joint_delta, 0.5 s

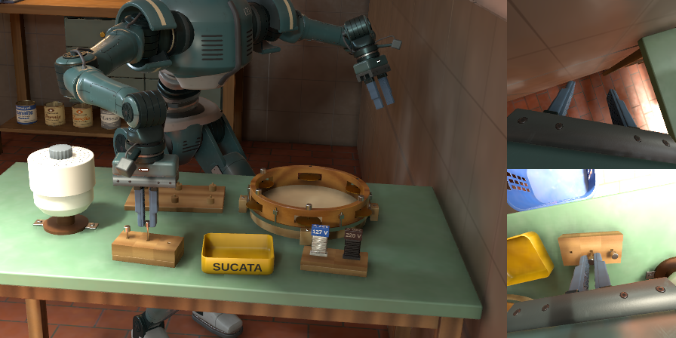R joints 78 61 -74 58 -97 91 40, 508 -536 78, -1 0 -100, -70 -71 0, 10. L joints 47 69 -40 134 -120 94 64, 418 298 142, 47 8 -88, 19 -98 1, 55. Torso joints 259. Base. Camera 1456 -1189 612, -67 65 -35, 69 73 3

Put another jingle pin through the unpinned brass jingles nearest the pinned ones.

R552508501643510572640490 L496501498500496496501500 T502 B500500500
